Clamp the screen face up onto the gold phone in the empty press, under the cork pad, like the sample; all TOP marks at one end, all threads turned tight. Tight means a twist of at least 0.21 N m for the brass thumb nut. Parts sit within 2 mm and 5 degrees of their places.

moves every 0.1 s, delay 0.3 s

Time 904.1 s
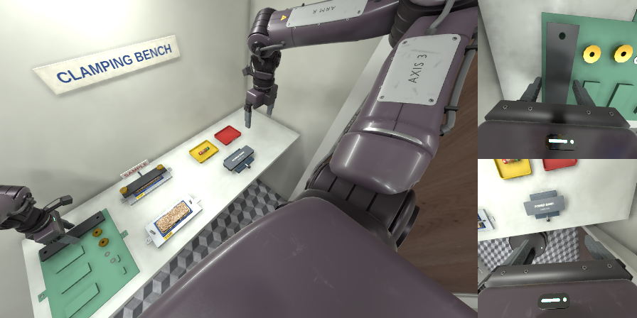C552 R522598375500600500574500567110e573508322 L347661285500600500572500431063e397561234

hold
hold
hold
hold
hold
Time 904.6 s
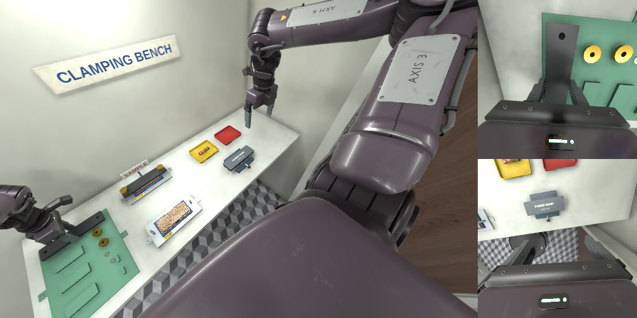C552 R522598375500600500574500567110e573508322 L347661285500600500572500431047e397561235

hold
hold
L502498497
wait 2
L501498497
hold
L501497498
L502490498
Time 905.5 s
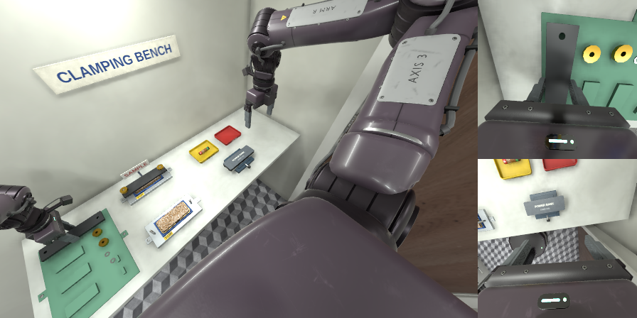C552 R522598375500600500574500567110e573508322 L347661285500600500572500431047e397561234

L504481498
L514471499
L527465501
L543470505
L557482508500500499500
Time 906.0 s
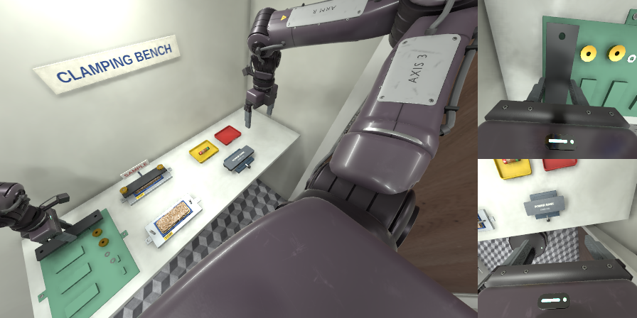C552 R522598375500600500574500567110e573508322 L350654285499600500572500431047e394554230

L563492509
L564497510
L563499510e504497508
L563499510
L563499509
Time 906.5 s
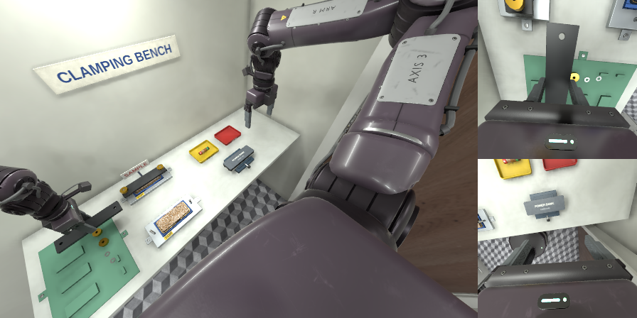C552 R522598375500600500574500567110e573508322 L378646290499600500572500431047e390545223

L564499509
L563499510
L562499510
L559500509
L553502507
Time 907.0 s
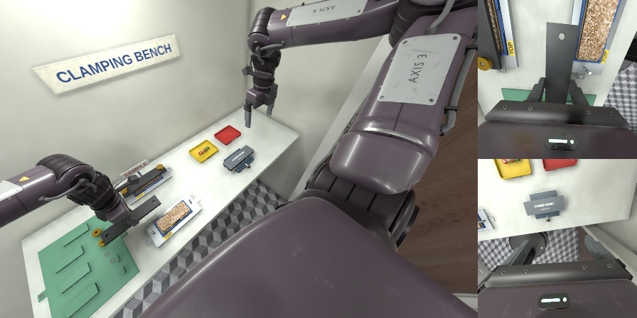C552 R522597375500600500574500567110e572508322 L413645296500600500572500431047e394545231

L537506504
L520509502
L507506501
L501502499
hold
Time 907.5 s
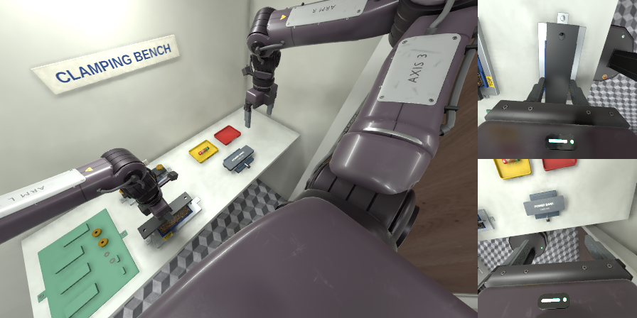C552 R521597375500600500574500567110e572508321 L436648300500600500572500431047e401549242

hold
hold
hold
hold
L499498500
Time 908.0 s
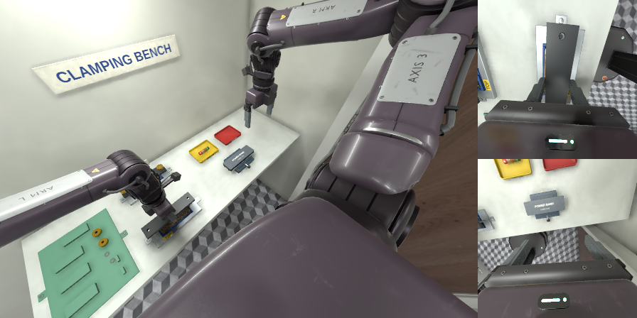C552 R521597375500600500574500567110e572508322 L437649300500600500572500431047e402550242

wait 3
L500499499
L500500499
L500501498
L500502498
L500503499
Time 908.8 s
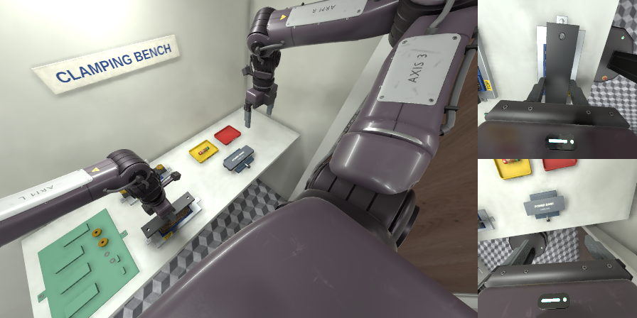C552 R521597375500600500574500567110e572508322 L437649301500600500572500431047e402550243

L500503499
L500503498
L500504498
L500504498
L500504499
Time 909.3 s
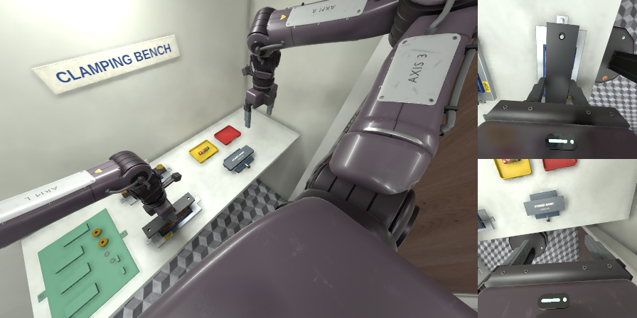C552 R521597375500600500574500567110e572508322 L437651301500600500572500431047e403551243

L500504499
L500504499
L500504499
L500504498
L500503498
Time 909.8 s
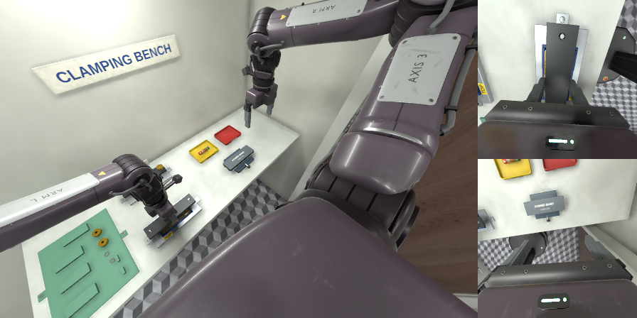C552 R521597375500600500574500567110e572508322 L437654301500600500572500431047e403553243

L500501499501500500510
L500501499
hold
hold
hold
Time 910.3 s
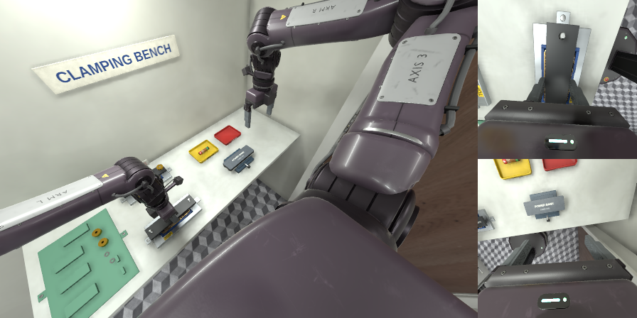C552 R521597375500600500574500567110e572508322 L437656301500600500572500431047e403554243

hold
hold
hold
hold
hold
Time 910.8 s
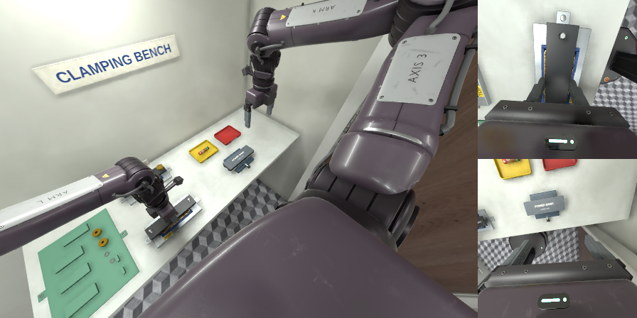C552 R521597375500600500574500567110e572508322 L437657301500600500572500431057e403554244

L500490498500500500468
L498481497
L487476489
L475476478
L464483468
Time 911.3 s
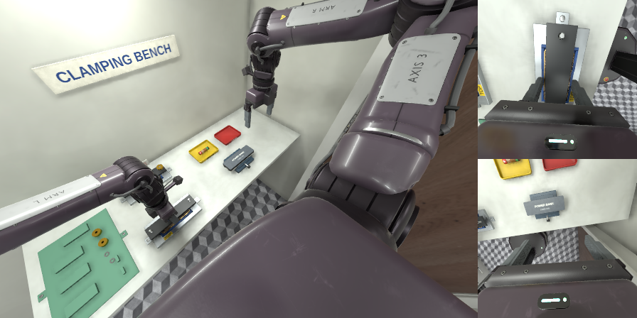C552 R521597375500600500574500567110e572508322 L436653301500600500572500431057e402552243

L457491463e475488460
L454497461e478490458
L454499461
L455500461
L455501462
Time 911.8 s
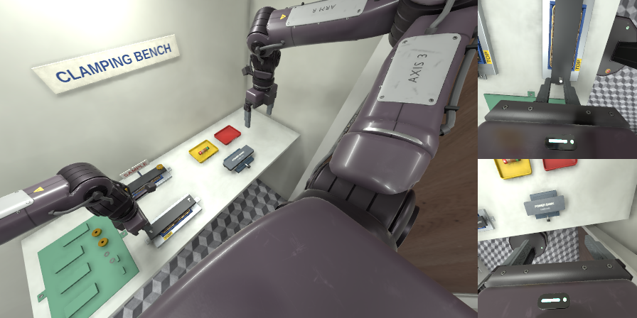C552 R521597375500600500574500567110e572508322 L417645285500600501572500431025e390544223

L459506465
L465511470
L477515481
L490516491
L498510497
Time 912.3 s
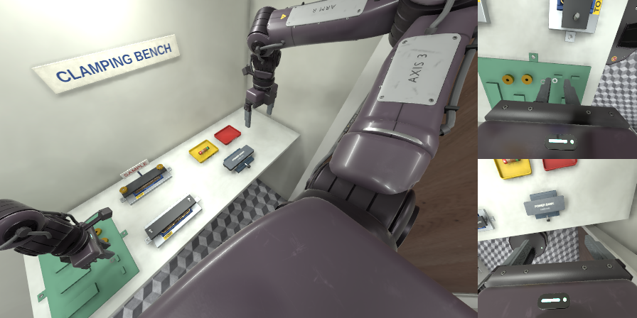C552 R522597375500600500574500567110e572508322 L394648266500600500572500431025e384544201

hold
hold
L500499499
L500501499
L500507499
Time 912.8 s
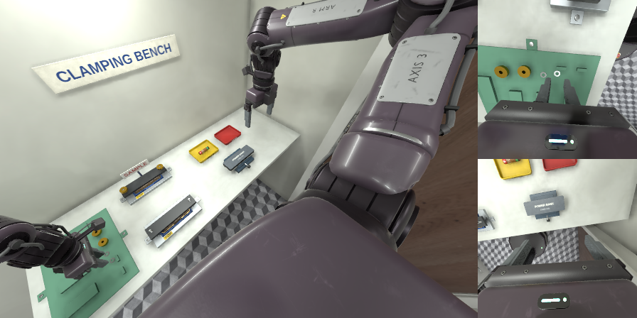C552 R522597375500600500574500567110e572508322 L392652264500600500572500431025e383546199

L501513500
L501519500
L500521500
L500517499e501505510
L500511499e501504508
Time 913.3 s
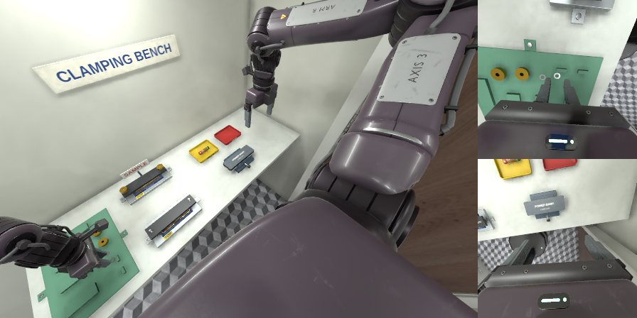C552 R522597375500600500574500567110e572508322 L392658264500600500572500431025e383549201

L500505499
hold
L500500499
L500500499500500500474
hold
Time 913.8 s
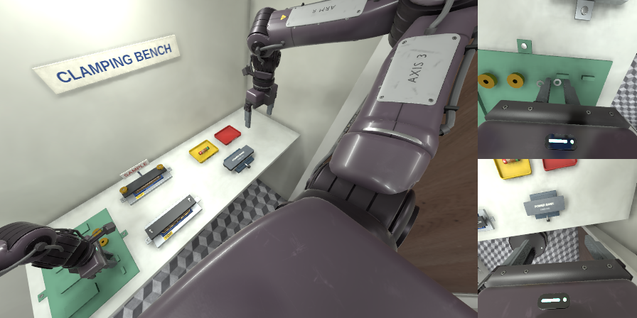C552 R522597375500600500574500567110e572508322 L392664264500600500572500431025e384551204

hold
hold
hold
hold
hold
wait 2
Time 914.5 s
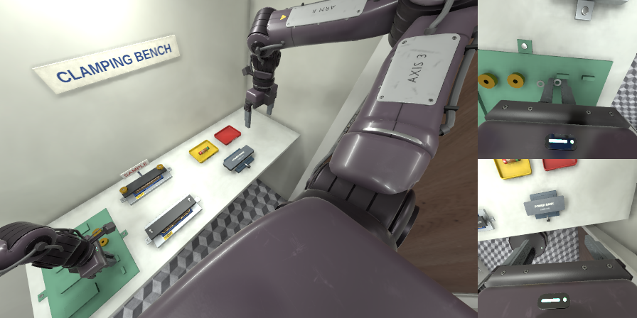C552 R522597375500600500574500567110e572508322 L391664264500600500572500431014e384551204

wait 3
L500494499
L501485499
L504473502
L509466505
L522466513
L534472522
L542483529
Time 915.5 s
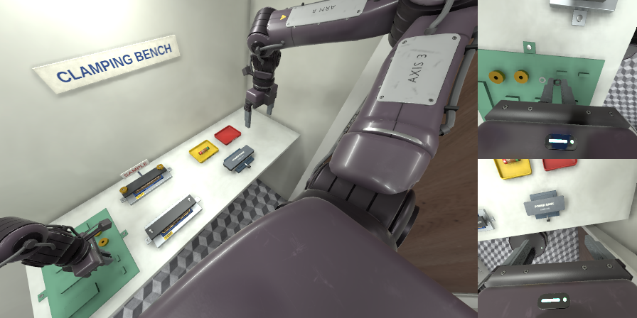C552 R522597375500600500574500567110e572508322 L393654266500600500572500431015e384547202

L545494531e511499542
L543500529e513502541
L537503524e514506536
L525507515e510507524
L513509508
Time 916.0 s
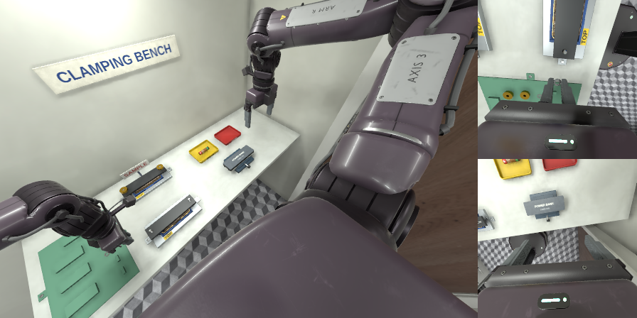C552 R521597375500600500574500567110e572508322 L415646281500600500572500431014e388545219

L504506502
hold
hold
hold
hold
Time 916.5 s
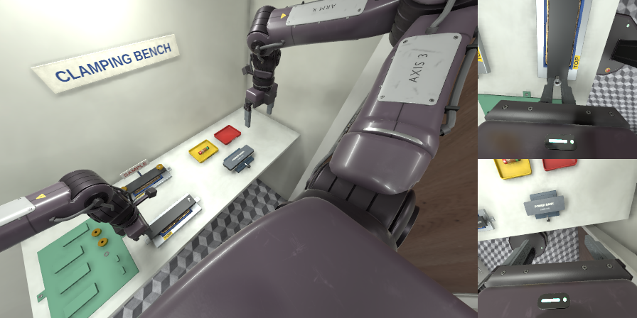C552 R521597375500600500574500567110e572508322 L422649286500600500572500431014e391547227

L501501499
L500503499
L500504498
L500504498
L500504498
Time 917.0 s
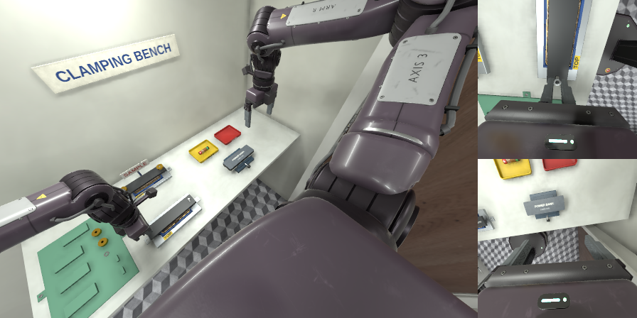C552 R521597375500600500574500567110e572508322 L422649286500600500572500431014e391547227

L500504499
L500505499
L500505499
L500505499
L500505498
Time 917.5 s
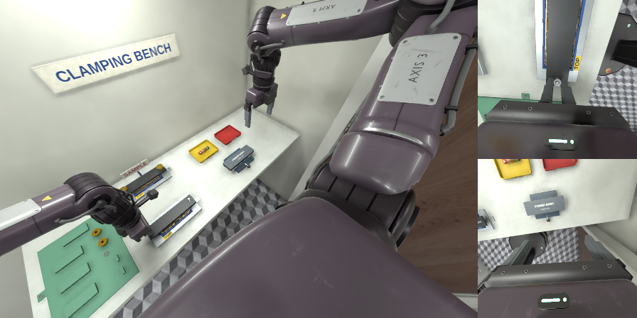C552 R521597375500600500574500567110e572508322 L422652286500600500572500431014e391549227

L500504498
L500502499500500500511
L500500499
hold
hold
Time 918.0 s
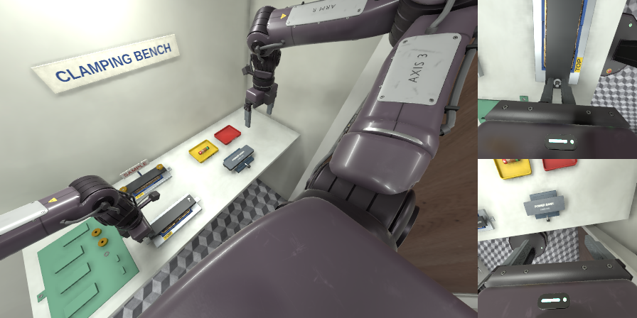C552 R521597375500600500574500567110e572508322 L422654286500600500572500431014e392550228

hold
hold
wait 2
L499489498
L495479496
L478478489
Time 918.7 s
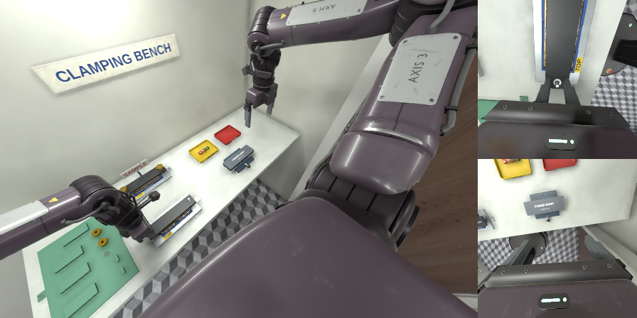C552 R521597375500600500574500567110e572508322 L422654286500600500572500431025e392550228

L459482481
L446489474
L441497472
L443504473
L449510477e495499478
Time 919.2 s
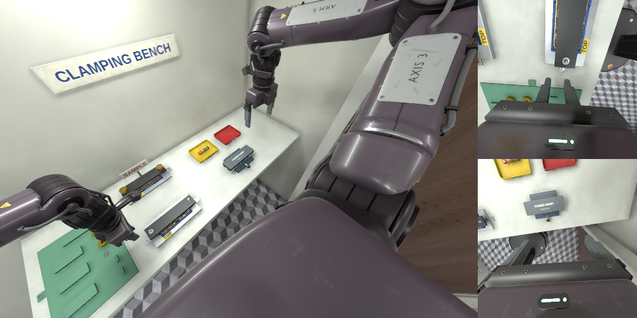C552 R521597375500600500574500567110e572508322 L406645279500600500572500431025e386544215

L467515485
L485517492
L496512497
hold
hold
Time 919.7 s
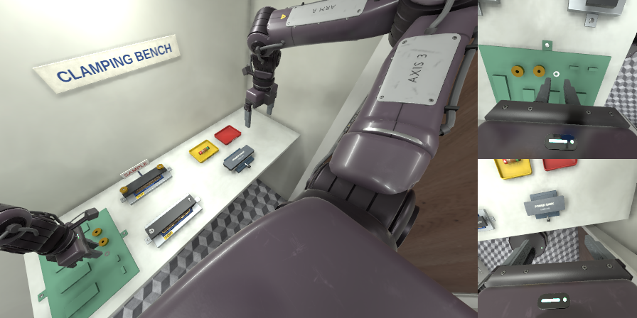C552 R522597375500600500574500567110e572508322 L385652269500600500572499431025e384545204

hold
L500499498
L500500499
L500506499
L501513499
L501519499
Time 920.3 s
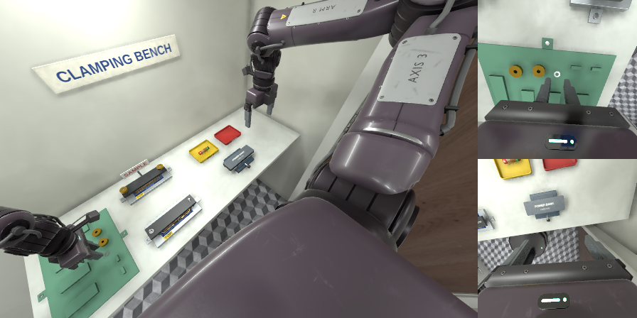C552 R522597375500600500574500567110e572508322 L384653269500600500572500431025e384546205

L500522500
L500517499
L500511499
L500505499
hold
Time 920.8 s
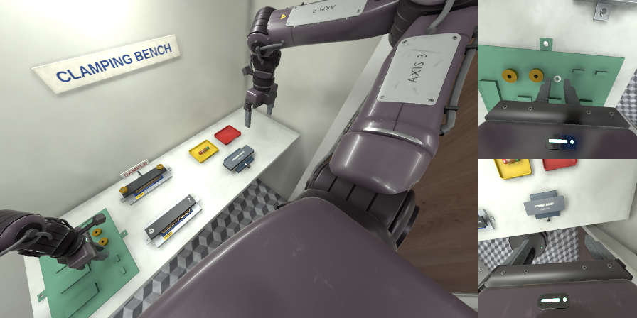C552 R522597375500600500574500567110e572508322 L384662269500600499572499431025e384551208

L500500499501500500474
hold
hold
hold
hold
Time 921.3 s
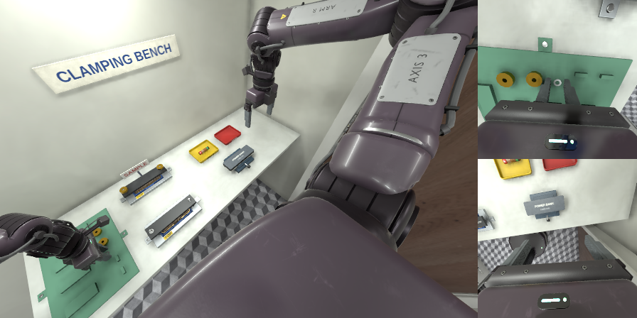C552 R522597375500600500574500567110e572508322 L384664269500600500572500431025e384551207

hold
hold
hold
L501493499
L501484500
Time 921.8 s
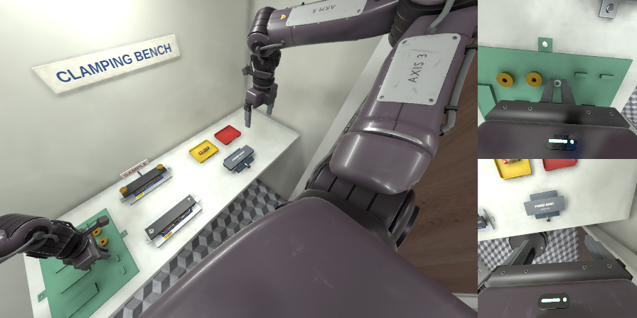C552 R522597375500600500574500567110e572508322 L384664269500600500572500431014e384551208

L506471503
L513463507
L526466516
L539475526
L547485532
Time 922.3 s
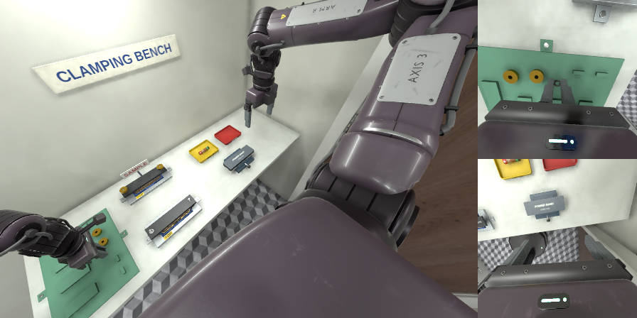C552 R522597375500600500574500567110e573508322 L386655271500600501572501431014e384546206

L549494533
L550499533e519502546
L549499533
L549499533
L550500532
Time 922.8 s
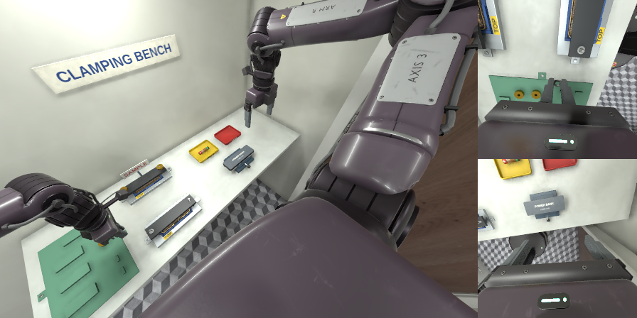C552 R522597375500600500574500567110e572508322 L408645286500600500572500431014e390545224

L549499533
L548500532
L545501530
L540503526
L528506518
